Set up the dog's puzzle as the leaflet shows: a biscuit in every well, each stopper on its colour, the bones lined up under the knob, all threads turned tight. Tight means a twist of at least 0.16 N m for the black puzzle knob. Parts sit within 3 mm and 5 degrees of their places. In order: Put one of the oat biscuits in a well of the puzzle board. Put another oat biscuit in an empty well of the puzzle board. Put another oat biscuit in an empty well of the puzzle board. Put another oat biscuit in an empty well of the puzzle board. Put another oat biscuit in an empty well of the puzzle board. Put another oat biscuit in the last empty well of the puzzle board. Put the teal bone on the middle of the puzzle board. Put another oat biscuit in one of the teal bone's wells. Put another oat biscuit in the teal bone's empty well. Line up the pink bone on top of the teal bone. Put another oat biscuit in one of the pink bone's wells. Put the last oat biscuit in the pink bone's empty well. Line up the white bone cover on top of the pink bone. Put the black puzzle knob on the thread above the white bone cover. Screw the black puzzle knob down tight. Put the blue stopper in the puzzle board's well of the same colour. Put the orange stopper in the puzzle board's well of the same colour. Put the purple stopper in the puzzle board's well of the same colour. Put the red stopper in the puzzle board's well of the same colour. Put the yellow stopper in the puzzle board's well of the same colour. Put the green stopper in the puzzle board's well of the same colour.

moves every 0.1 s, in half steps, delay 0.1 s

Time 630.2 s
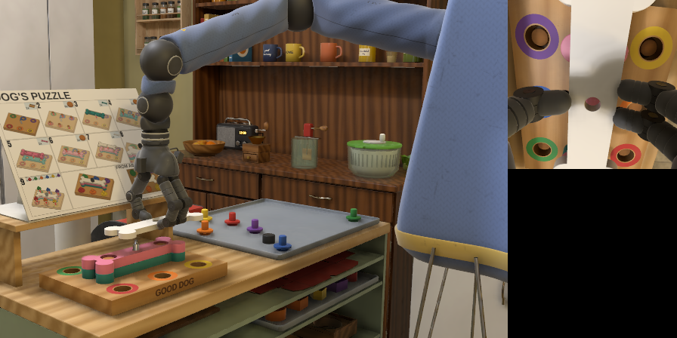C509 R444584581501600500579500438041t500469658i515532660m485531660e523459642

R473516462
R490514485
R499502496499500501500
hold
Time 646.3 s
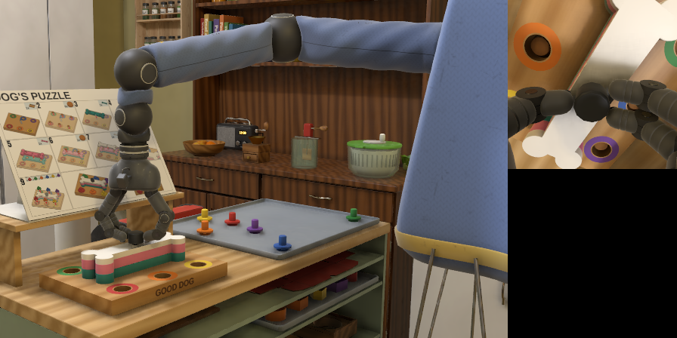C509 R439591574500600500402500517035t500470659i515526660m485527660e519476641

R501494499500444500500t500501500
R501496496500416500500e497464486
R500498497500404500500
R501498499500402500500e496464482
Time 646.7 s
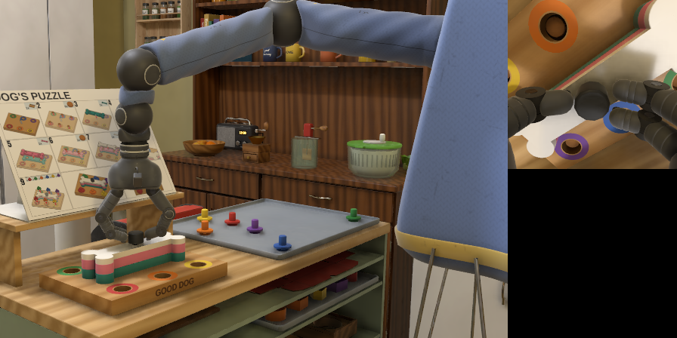C509 R439590574500600500411500454035t500471659i515527660m485528660e519466638

R501498499500406500500
R501496499500412500500
R501498499501414499500
R501498499501408499500
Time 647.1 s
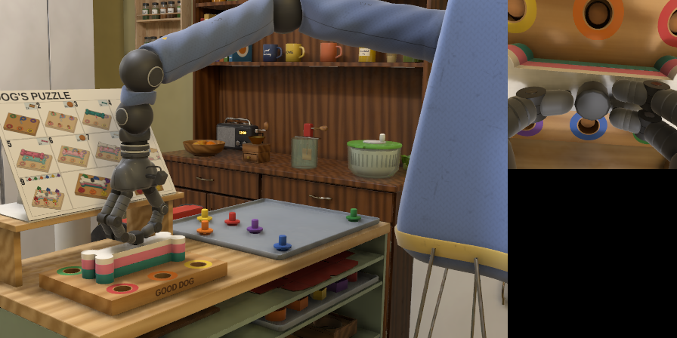C509 R439590575500600500460500408035t500471659i515527660m485528660e518459635

R501498496500402500500
R500498497500398500500
R501496499500396500500
R501498499501396499500e496464470
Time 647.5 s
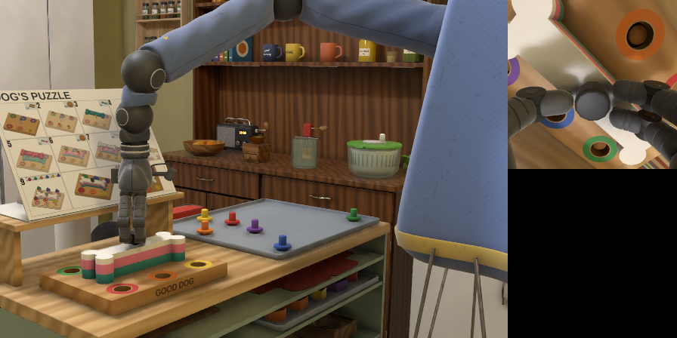C509 R439590575500600500525500403035t500471659i515527660m485528660e518452631

R501498499501396499500e496458465
R500498497500396500500
R500496497499398499500e497462463
R499496499500396500500
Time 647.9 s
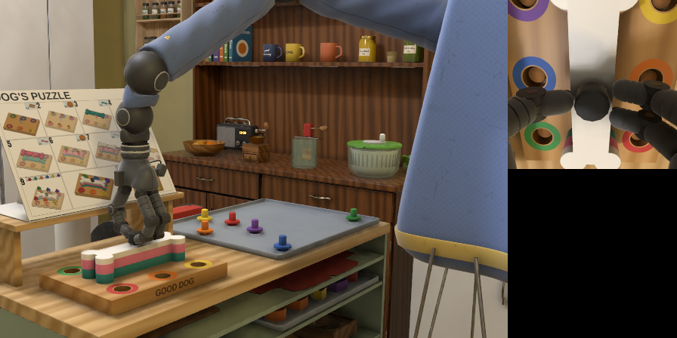C509 R439590574500600500590500457035t500471659i515527660m485528660e518442623

R500498500500394500500
R501498499500392500500e496462453
R500498497500392500500
R500496497501392499500
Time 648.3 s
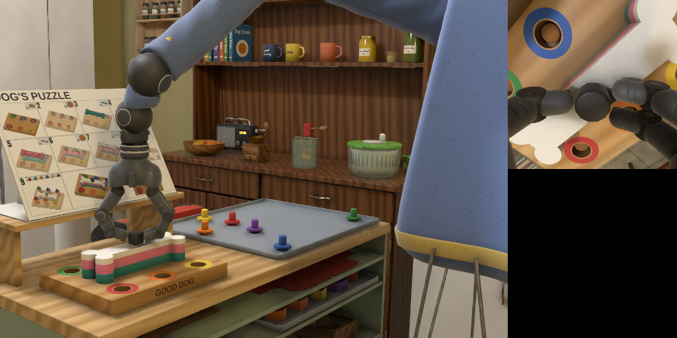C509 R439590575500600500593500536035t500471659i515527660m485528660e518432613

R501498499500392500500e495470445
R501496499500392500500
R501496499500392500500
R501498499499396499500
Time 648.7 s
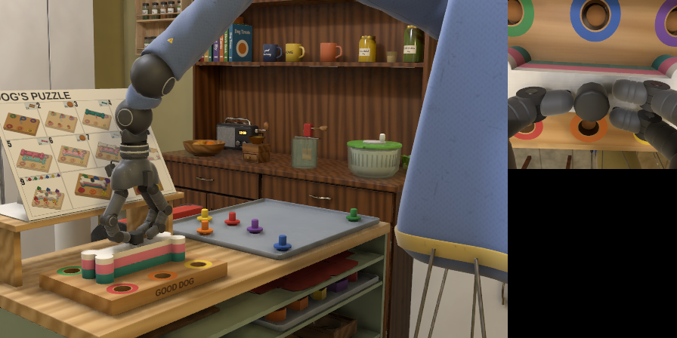C509 R438590575500600500547500588035t500471659i515527660m485528660e517425600

R501498499499400499500
R501498499500408500500t500506500i500496501m500495500e496496476
R501498496500422500500t500502500e497512514
R501498499500438500500t500500499i500495500m500495500e496522535
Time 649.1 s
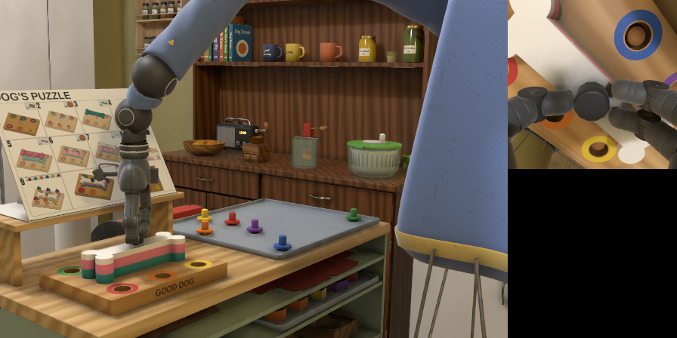C509 R438590574500600500475500597029t500473659i515524660m485524660e517423596

R501498501500460500500i500495500m500495500e497518528
R503498500500478500500t500499500i500495500m500495500e497514517
R503498497500494500500i500495500m500495500e496516518
R501498496500504500500i500495500m500495500e496516518
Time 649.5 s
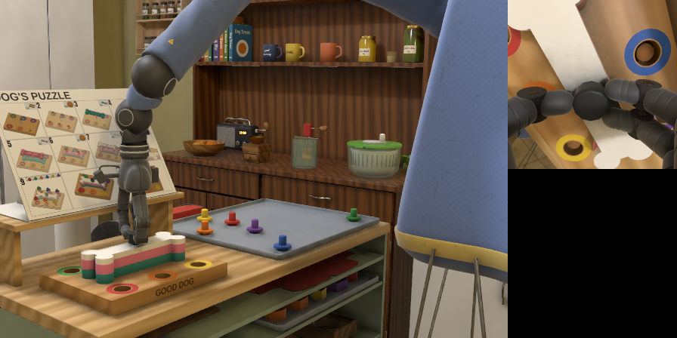C509 R438590574500600500461500592027t500471659i515520661m485520660e517425600

R500498497500512500500t500503499i500499499m500499499e496512507
R501498496500532500500t500506498i500497498m500498498
R501498496501570501500t500509496i500496497m500496497e496524527
R501498499501600501500t500506498
